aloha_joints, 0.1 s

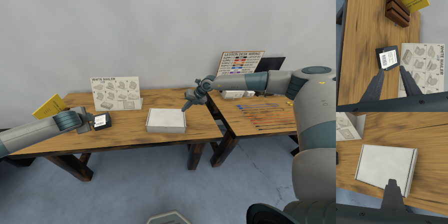R joints 99 49 -114 97 -83 45 -124, 695 -235 193, 28 36 -89, -13 -90 -41, 0. L joints 72 58 -84 118 -150 74 -10, 702 353 206, 73 16 -67, 65 14 74, 45. Torso joints 772. Base. Head -11 42. Camera 138 -16 704, 73 -14 -67, -19 -98 0
[1.254, 1.015, -1.465, 2.055, -2.622, 1.287, -0.167, 0.35, 1.733, 0.851, -1.987, 1.700, -1.442, 0.786, -2.163, 0.00, 0.772, 0.000, 0.000, 0.000, -0.194, 0.731]

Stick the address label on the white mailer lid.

[1.178, 0.977, -1.483, 1.966, -2.705, 1.223, -0.133, 0.35, 1.732, 0.850, -1.986, 1.699, -1.441, 0.786, -2.164, 0.00, 0.772, 0.000, 0.000, 0.000, -0.193, 0.732]
